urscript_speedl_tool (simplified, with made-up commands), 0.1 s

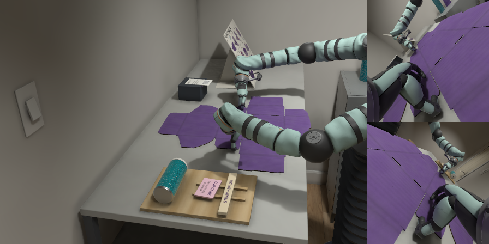R 220 662 1526, -2 99 -14, -21 -14 -97, 31, tips 13 9 91, 13 69 91, 5 37 63. L 151 662 1215, 3 99 13, -21 13 -97, 32, tips 13 -8 92, 13 -69 91, 5 -37 62. Base. Camera 666, -2 42 91, 100 5 0

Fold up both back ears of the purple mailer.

right: speedl(in_tool([-0.004, 0.000, 0.001, 0.00, -0.02, -0.04]), a=5)
right: rq_move(203)
right: set_thumb([0.000, 0.000, 0.000])
right: set_index([0.000, 0.000, 0.000])
right: set_middle([0.000, 0.000, 0.000])
left: speedl(in_tool([0.003, -0.003, -0.003, 0.01, -0.01, -0.04]), a=5)
left: rq_move(201)
left: set_thumb([0.000, 0.000, 0.000])
left: set_index([0.000, 0.000, 0.000])
left: set_middle([0.000, 0.000, 0.000])
set_base([0.000, 0.000, 0.00])
